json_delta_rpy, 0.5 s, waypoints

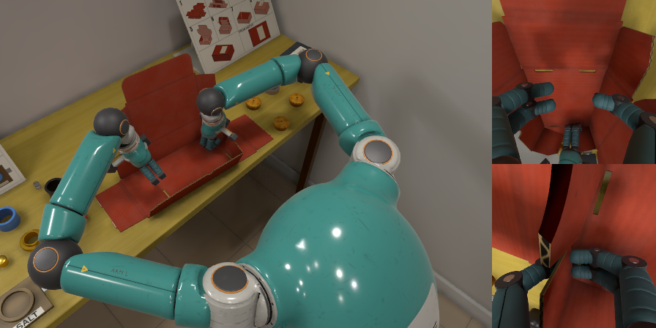R 529 -125 5, 20 -25 -95, -16 95 -28, 0, tips 0 -13 130, 12 3 125, -12 3 129. L 524 114 67, 4 -31 -95, 99 -8 6, 45, tips 0 31 130, 12 -32 132, -12 -30 131. Base. Camera -80 407 883, 42 -47 -78, -70 -71 5

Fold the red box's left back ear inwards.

{"right": {"position": {"x": 4.0, "y": -2.5, "z": -15.9}, "rotation": {"roll": -1.3, "pitch": 0.0, "yaw": -0.1}, "thumb": {"thumb_x": 0.0, "thumb_y": 8.3, "thumb_z": -3.8}, "index": {"index_x": 0.0, "index_y": -0.4, "index_z": 2.7}, "middle": {"middle_x": 0.0, "middle_y": -2.2, "middle_z": -1.2}}, "left": {"position": {"x": 57.6, "y": 53.3, "z": -3.5}, "rotation": {"roll": -13.0, "pitch": 0.5, "yaw": -0.7}, "thumb": {"thumb_x": 0.0, "thumb_y": 0.4, "thumb_z": 0.4}, "index": {"index_x": 0.0, "index_y": 1.0, "index_z": -0.5}, "middle": {"middle_x": 0.0, "middle_y": 0.2, "middle_z": -0.5}}, "base": {"forward": -0.1, "left": 0.0, "turn_left": 0.0}}
